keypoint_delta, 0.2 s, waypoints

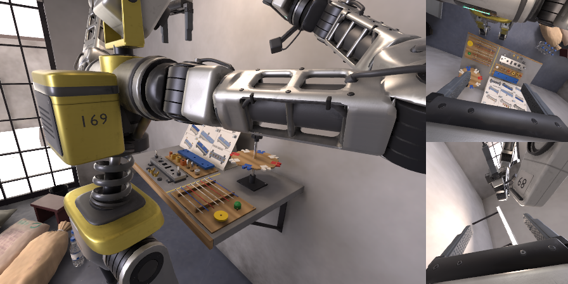R 97 -183 574, -63 -45 63, -65 -14 -75, 110. L -121 -95 739, 0 100 0, -73 0 68, 110. Base. Camera 454, 1 32 95, 100 -3 0

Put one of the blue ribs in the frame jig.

R469512514431517476465594452 L500500500 B500500500
